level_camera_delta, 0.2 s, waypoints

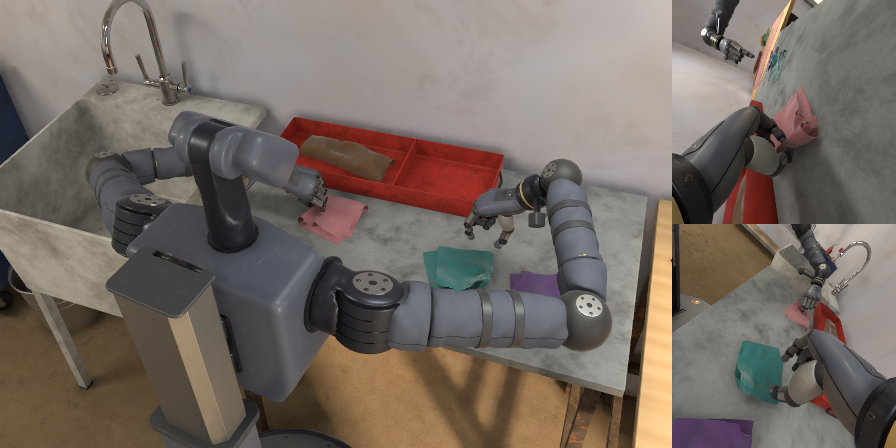R 247 1025 1032, -9 99 4, -92 -10 39, 26, tips 15 18 125, 15 75 126, 7 43 74, -10 40 66, -21 39 59. L -110 1125 1264, 40 88 24, -80 21 56, 0, tips 16 -39 121, 17 -55 122, 7 -44 67, -10 -40 60, -21 -39 54. Base. Camera 1141, -4 68 73, 100 6 0

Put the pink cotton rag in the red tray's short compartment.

R500500500500500500501t500500500i500500500m500500500r500500500l500500500 L501500499500501498500t501493499i501505499m500500497r500499497l500499498 B500500500
